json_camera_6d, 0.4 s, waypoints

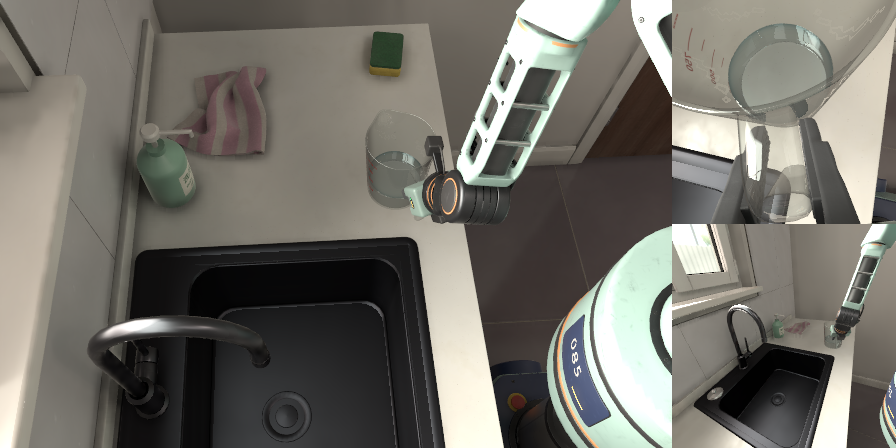R 132 -58 1081, -25 -10 96, 91 -36 20, 22. Camera 1809, 1 -47 -88
{"arm": {"position": [0.132, -0.058, 1.081], "rotation": [-0.326, -0.928, -0.178, 0.911, -0.359, 0.201], "gripper": 0.022}}

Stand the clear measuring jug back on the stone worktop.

{"arm": {"position": [0.132, -0.054, 1.091], "rotation": [-0.323, -0.928, -0.186, 0.912, -0.358, 0.200], "gripper": 0.000}}
